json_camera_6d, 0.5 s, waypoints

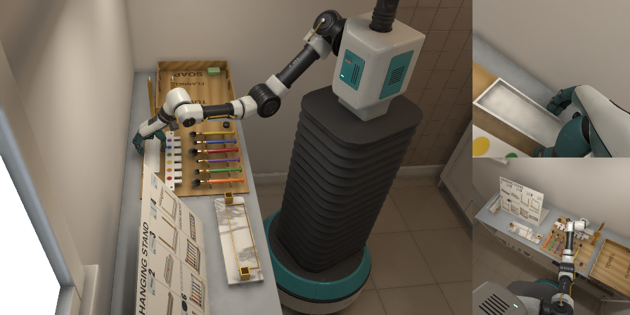R -303 -30 1465, -5 74 68, -99 4 -12, 60, tips 15 10 124, 24 84 125, 6 85 125, -10 40 66, -22 39 60. Base. Camera 1016, 6 -73 -68
{"arm": {"position": [-0.303, -0.030, 1.465], "rotation": [0.119, 0.676, -0.727, -0.991, 0.041, -0.124], "gripper": 0.060, "thumb": [0.015, 0.010, 0.124], "index": [0.024, 0.084, 0.125], "middle": [0.006, 0.085, 0.125], "ring": [-0.010, 0.040, 0.066], "little": [-0.022, 0.039, 0.060]}, "base": [0.000, 0.000, 0.000]}

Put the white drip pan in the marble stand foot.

{"arm": {"position": [-0.303, -0.029, 1.467], "rotation": [0.124, 0.681, -0.722, -0.991, 0.042, -0.131], "gripper": 0.050, "thumb": [0.015, 0.018, 0.124], "index": [0.024, 0.080, 0.125], "middle": [0.006, 0.081, 0.125], "ring": [-0.010, 0.040, 0.064], "little": [-0.021, 0.039, 0.058]}, "base": [0.000, 0.000, 0.001]}
